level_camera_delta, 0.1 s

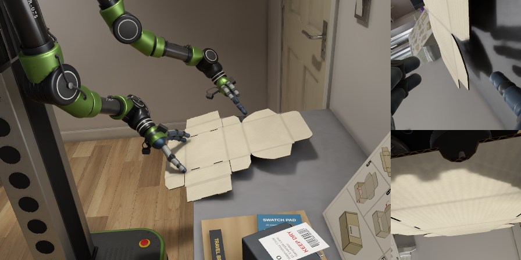R -85 639 1029, 77 64 2, 1 -5 100, 126, tips 0 -95 132, 12 93 134, -12 93 134. L 112 570 1241, 37 28 -89, 36 84 41, 85, tips 0 51 146, 12 -51 147, -12 -50 147. Base. Camera 1423, -4 47 88, 100 9 0

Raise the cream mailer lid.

R500501500500500500500t500501501i500500500m500500500 L505503497481498492501t500501500i500500500m500499500 B500500500
